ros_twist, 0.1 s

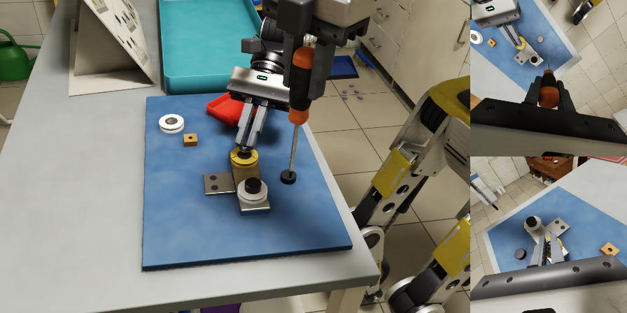R 483 -48 73, 52 62 -58, 77 -64 0, 9. L 465 83 258, 0 0 -100, -42 91 0, 29. Camera 703 488 530, -27 -71 -65, -94 33 2

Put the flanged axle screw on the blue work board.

right_twist: {linear: {x: 0.019, y: -0.046, z: 0.010}, angular: {x: 0.00, y: 0.00, z: -0.08}}
right_gripper: {position: 0.000}
left_twist: {linear: {x: 0.000, y: 0.000, z: 0.000}, angular: {x: 0.00, y: 0.00, z: 0.00}}
left_gripper: {position: 0.019}
